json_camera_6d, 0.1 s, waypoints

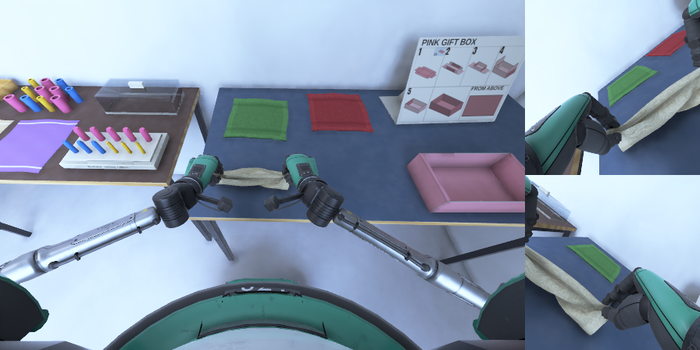R 76 -5 598, -10 17 98, -12 -98 15, 2, tips 17 34 125, 24 50 125, 3 52 127, -12 47 122, -28 49 109. L -132 -2 599, 11 18 98, -13 98 -16, 4, tips 14 -35 124, 19 -54 126, 4 -54 126, -13 -47 122, -28 -49 109. Base. Head 0 52. Camera 567, 0 -56 -83
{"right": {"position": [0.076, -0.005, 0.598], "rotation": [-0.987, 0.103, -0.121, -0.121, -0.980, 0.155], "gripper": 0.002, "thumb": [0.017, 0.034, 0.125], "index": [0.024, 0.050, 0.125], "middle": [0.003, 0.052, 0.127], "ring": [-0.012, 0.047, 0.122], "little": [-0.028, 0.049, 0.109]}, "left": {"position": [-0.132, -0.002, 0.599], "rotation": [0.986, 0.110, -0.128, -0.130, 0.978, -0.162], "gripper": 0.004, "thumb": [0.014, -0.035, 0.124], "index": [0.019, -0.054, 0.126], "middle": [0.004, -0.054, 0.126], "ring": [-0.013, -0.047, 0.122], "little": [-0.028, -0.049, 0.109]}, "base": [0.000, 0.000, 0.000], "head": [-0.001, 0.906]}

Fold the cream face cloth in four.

{"right": {"position": [0.077, 0.015, 0.601], "rotation": [-0.987, 0.106, -0.124, -0.119, -0.987, 0.106], "gripper": 0.000, "thumb": [0.018, 0.057, 0.116], "index": [0.019, 0.036, 0.120], "middle": [0.004, 0.042, 0.122], "ring": [-0.012, 0.047, 0.122], "little": [-0.028, 0.050, 0.109]}, "left": {"position": [-0.131, 0.019, 0.602], "rotation": [0.985, 0.112, -0.129, -0.127, 0.986, -0.111], "gripper": 0.000, "thumb": [0.017, -0.059, 0.115], "index": [0.020, -0.040, 0.121], "middle": [0.004, -0.047, 0.122], "ring": [-0.013, -0.048, 0.122], "little": [-0.028, -0.050, 0.109]}, "base": [0.000, 0.001, 0.000], "head": [0.004, 0.907]}
